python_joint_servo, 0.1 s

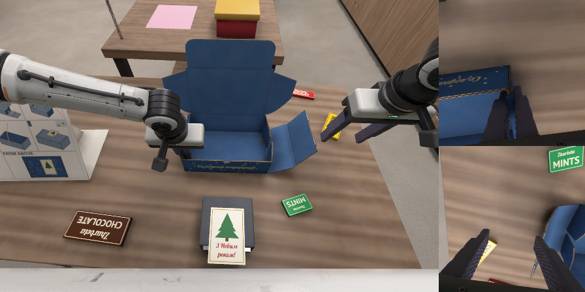R joints 103 68 -109 119 78 -73 56, 454 -305 148, 26 -1 -96, 4 100 1, 75. L joints 94 26 -119 105 69 -60 86, 472 99 37, 26 -1 -97, 3 100 0, 9. Torso joints 373. Base. Head 0 55. Camera 142 0 551, 57 0 -82, 0 -100 0
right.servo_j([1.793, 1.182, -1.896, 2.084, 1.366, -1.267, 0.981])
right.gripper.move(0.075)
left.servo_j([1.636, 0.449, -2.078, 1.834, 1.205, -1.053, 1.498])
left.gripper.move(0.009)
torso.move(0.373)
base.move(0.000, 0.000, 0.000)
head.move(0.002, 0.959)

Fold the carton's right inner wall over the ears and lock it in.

right.servo_j([1.751, 1.145, -1.959, 2.076, 1.295, -1.197, 1.034])
left.servo_j([1.642, 0.450, -2.076, 1.837, 1.210, -1.057, 1.496])
left.gripper.move(0.000)
torso.move(0.369)
